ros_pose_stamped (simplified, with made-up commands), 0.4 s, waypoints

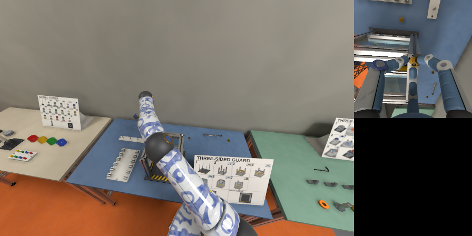R 521 410 261, 0 0 -100, 91 -42 0, 21, tips 0 -18 146, 16 9 147, -16 9 147. Base. Camera 22 165 853, 73 12 -67, 16 -99 0
pose: {position: {x: 0.5212, y: 0.4102, z: 0.2609}, orientation: {x: 0.842, y: 0.539, z: 0.000, w: 0.003}}
gripper: {position: 0.0208}
thumb: {thumb_x: 0.0000, thumb_y: -0.0184, thumb_z: 0.1463}
index: {index_x: 0.0158, index_y: 0.0092, index_z: 0.1469}
middle: {middle_x: -0.0161, middle_y: 0.0092, middle_z: 0.1469}
base: {forward: 0.0000, left: 0.0000, turn_left: 0.000}

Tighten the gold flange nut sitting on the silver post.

pose: {position: {x: 0.5215, y: 0.4081, z: 0.2620}, orientation: {x: 0.522, y: 0.853, z: 0.001, w: -0.001}}
gripper: {position: 0.0204}
index: {index_x: 0.0156, index_y: 0.0092, index_z: 0.1469}
middle: {middle_x: -0.0158, middle_y: 0.0092, middle_z: 0.1461}
base: {forward: 0.0000, left: -0.0002, turn_left: 0.000}
